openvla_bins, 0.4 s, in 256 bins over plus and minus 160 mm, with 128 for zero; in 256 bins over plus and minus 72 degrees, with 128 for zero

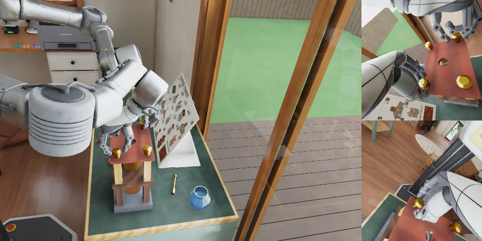R -201 90 855, -9 82 57, -97 5 -22, 31, tips 15 27 134, 25 74 135, 7 74 135, -11 44 71. L -138 4 989, -9 82 57, -67 -47 57, 30, tips 15 -27 134, 25 -74 136, 7 -74 136, -11 -44 71. Base. Camera 866, 9 -82 -57

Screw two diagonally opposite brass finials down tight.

128 129 127 128 127 128 63 129 132 129 128 125 128 128 125 128 128 128 128 128 128 127 128 128 128 59 129 124 127 128 133 128 128 133 128 128 128 128 128 128 128
